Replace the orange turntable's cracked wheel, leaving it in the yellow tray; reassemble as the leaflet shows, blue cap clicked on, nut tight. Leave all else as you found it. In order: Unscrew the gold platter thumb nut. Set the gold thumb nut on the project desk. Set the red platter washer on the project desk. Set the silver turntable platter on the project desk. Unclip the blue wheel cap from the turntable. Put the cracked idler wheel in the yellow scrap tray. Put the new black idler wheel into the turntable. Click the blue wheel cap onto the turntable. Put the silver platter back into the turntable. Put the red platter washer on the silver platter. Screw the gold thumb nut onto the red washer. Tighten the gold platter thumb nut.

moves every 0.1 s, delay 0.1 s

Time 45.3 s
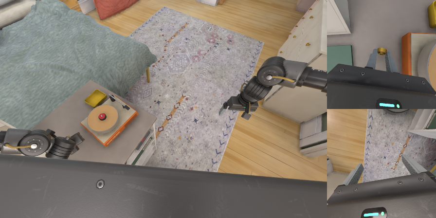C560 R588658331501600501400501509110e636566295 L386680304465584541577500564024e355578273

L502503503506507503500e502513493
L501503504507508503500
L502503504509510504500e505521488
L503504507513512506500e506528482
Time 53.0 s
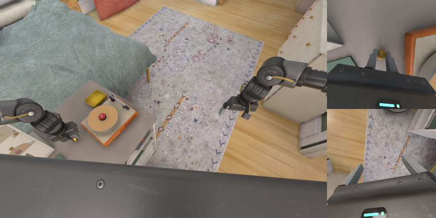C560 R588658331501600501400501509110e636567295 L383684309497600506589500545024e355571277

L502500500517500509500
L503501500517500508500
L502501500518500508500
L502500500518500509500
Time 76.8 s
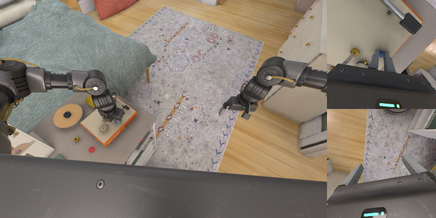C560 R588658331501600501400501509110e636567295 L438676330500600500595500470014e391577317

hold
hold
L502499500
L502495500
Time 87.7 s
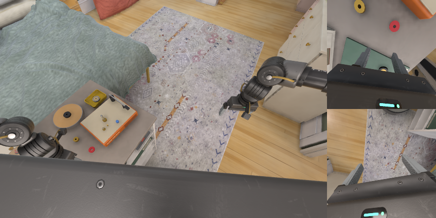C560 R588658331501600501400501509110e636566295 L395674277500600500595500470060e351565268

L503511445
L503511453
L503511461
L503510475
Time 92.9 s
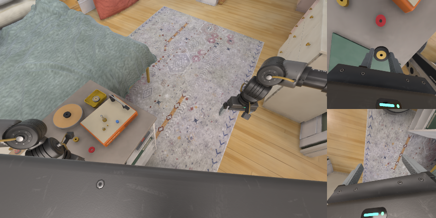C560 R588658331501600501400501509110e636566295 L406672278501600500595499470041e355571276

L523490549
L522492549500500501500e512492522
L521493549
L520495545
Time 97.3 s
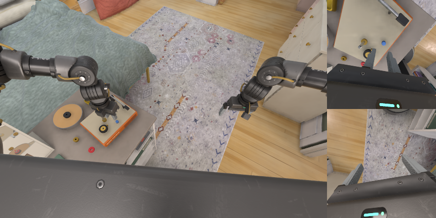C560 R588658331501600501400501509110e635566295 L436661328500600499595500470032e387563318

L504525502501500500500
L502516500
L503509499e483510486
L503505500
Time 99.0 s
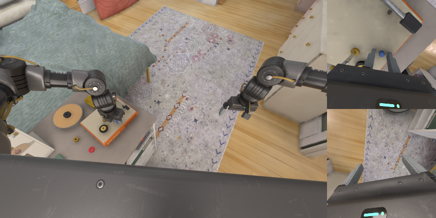C560 R588658331501600501400501509110e636566295 L438676329500600500595500470032e392575318

hold
L502501500500500500500
hold
hold
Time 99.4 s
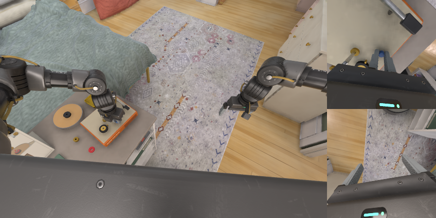C560 R588658331501600501400501509110e636566295 L438676329500600500596500470015e392575318

hold
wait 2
L502495499
L500489498
L493482494
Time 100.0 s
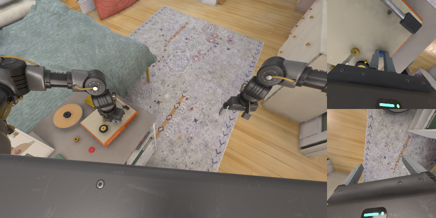C560 R588658331501600501400501509110e636566295 L438675329500600500595500470014e392575318

L484478488
L474481480
L469488477
L474499479
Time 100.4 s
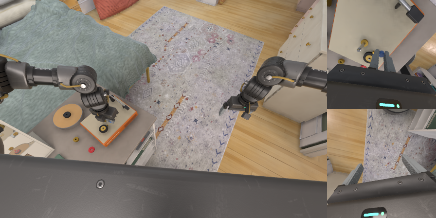C560 R588658331501600501400501509110e636566295 L431667325500600501595500470014e383569314

L482507486
L492510493
L499508498
L503506499
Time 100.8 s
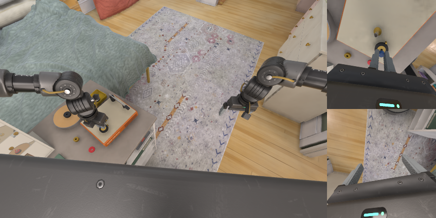C560 R588658331501600501400501509110e636566295 L422668319500600500595500470014e375569307

L503504499
hold
hold
L503501500
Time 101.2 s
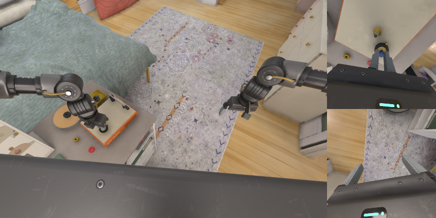C560 R588658331501600501400501509110e636566295 L422670318500600500595500470014e375570307

hold
hold
hold
L502505499
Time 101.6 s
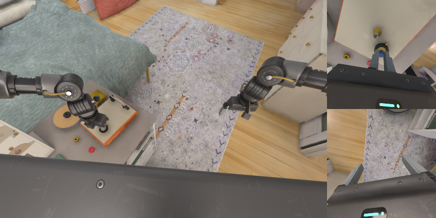C560 R588658331501600501400501509110e636566295 L422670319500600500595500470014e375570307

L502509499
L502510500
L502508499
L502507499
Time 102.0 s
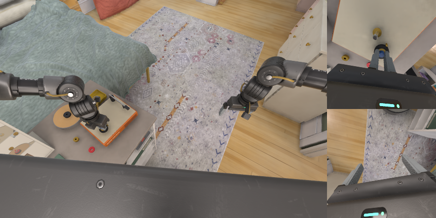C560 R588658331501600501400501509110e636566295 L422673319500600500595500470015e376572307

hold
L502507499
hold
hold
hold
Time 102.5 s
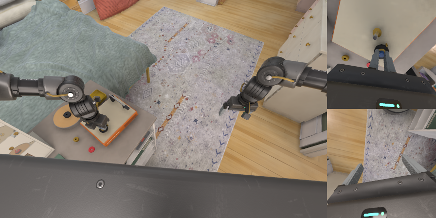C560 R588658331501600501400501509110e636567295 L422673319500600501595500470015e375572307

L502504499
L502501499
L502499499
L502498499e488494489
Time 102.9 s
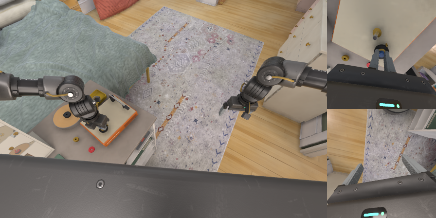C560 R588658331501600501400501509110e636566295 L422672319500600500595500470015e375572307

hold
hold
hold
hold
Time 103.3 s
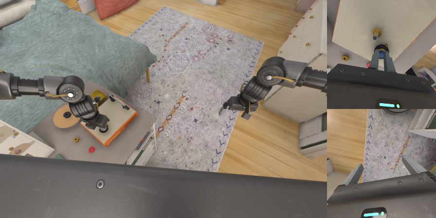C560 R588658331501600501400501509110e636567295 L422673319500600500595500470015e376571307

L502499499
L502500499500500500517
hold
hold
hold
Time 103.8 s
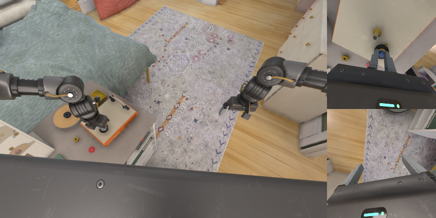C560 R588658331501600501400501509110e636567295 L422673319500600500595500470024e376571307

hold
L503497499
L502491500499500501524
L496482502
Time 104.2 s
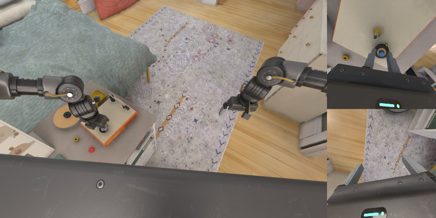C560 R588658331501600501400501509110e636567295 L422672318500600500595500470038e376571307

L489476505500500500500
L475478510
L462486515
L455495518
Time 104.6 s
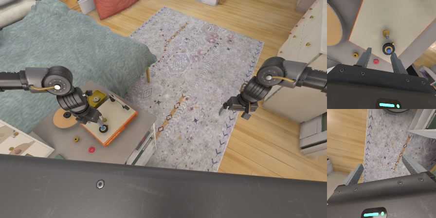C560 R588658331501600501400501509110e636567295 L413663322500600501595500470056e370565303

L454501519
L453505519
L455508519
L455511518e491501486
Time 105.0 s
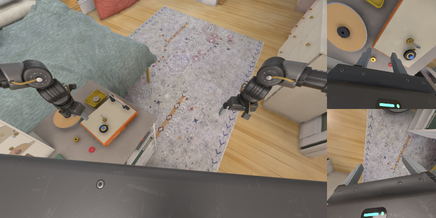C560 R588658331501600501400501509110e636567295 L393663330500600500595500470056e363561294

L455514518e496503494
L457516518
L460517517
L468517513
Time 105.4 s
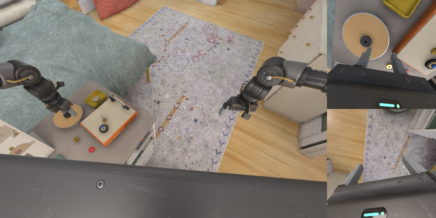C560 R588658331501600501400501509110e636567295 L374669338500600500595500470056e361562292

L476516509
L486513506
L494509502
L499506501
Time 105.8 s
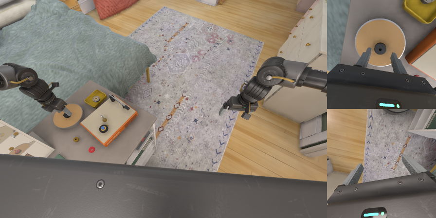C560 R588658331501600501400501509110e636567294 L363675342500600500595500470056e363565294

L501504499
L502502499
hold
hold
hold
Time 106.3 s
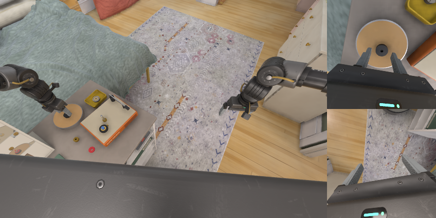C560 R588658331501600501400501509110e636567295 L363677343500600500595500470056e364566294

hold
L503506499
L503512499
L503513498
L502510499
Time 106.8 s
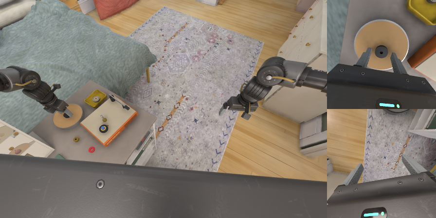C560 R588658331501600501400501509110e636567295 L363680343500600500595500470056e365568295

L503506499
L503503499
hold
hold
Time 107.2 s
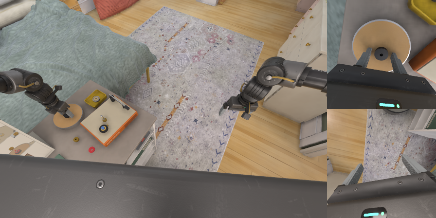C560 R588658331501600501400501509110e636567295 L363682343500600500595500470056e366569296

L502500498499499500460
L502500498499499500460
L503500499500500500460
L503500499500500500460
L502500499500500500490
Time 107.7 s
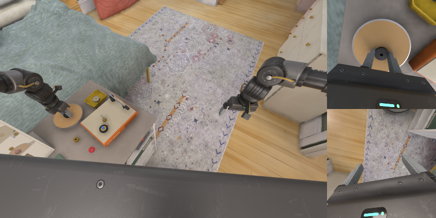C560 R588658331501600501400501509110e636567295 L363682343500600500595500470035e366569296

L502500499500500500490
L502500499500500500490
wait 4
L503495498
L504487498
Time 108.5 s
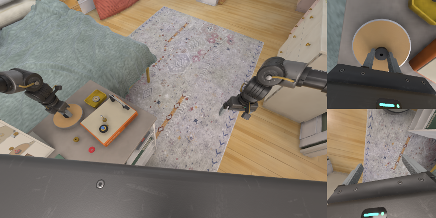C560 R588658331501600501400501509110e636567295 L363682343500600500595500470035e366569296

L508472498
L514459497
L525454495
L536457493
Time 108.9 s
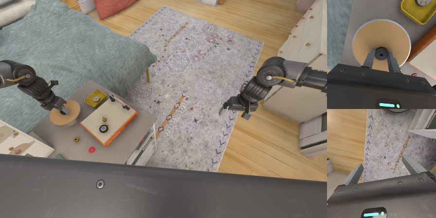C560 R588658331501600501400501509110e636567294 L366669342500600501595501470035e362563292

L545463492
L549469492e499489500
L553475491e502492504
L555478490e504495507
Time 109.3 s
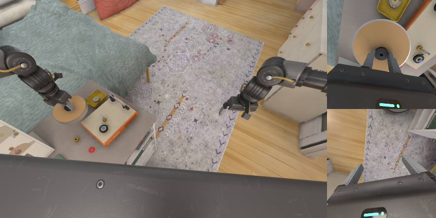C560 R588658331501600501400501509110e636567295 L383654339500600501595501470035e361557291

L557483489e508498512
L557488490e510500514
L556494491
L552500491
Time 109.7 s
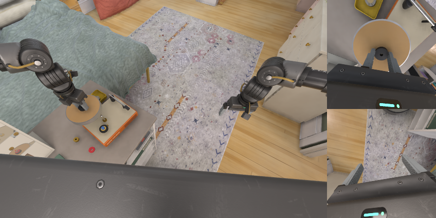C560 R588658331501600501400501509110e636566295 L405648335500600501595501470035e366554300

L541507493
L528513494
L515512496
L506508498
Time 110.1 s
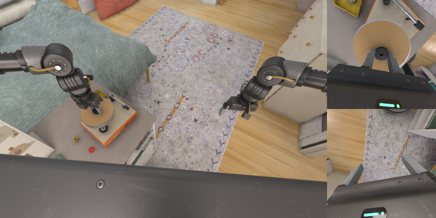C560 R588658331501600501400501509110e636566294 L420651332500600500595500470035e375557309

L502504499
L502503500
hold
hold
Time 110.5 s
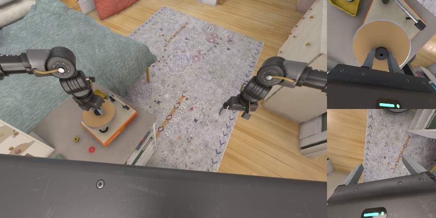C560 R588658331501600501400501509110e636566295 L420654332500600500595500470035e376559309

hold
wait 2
L502504499
L502508499
L502509499
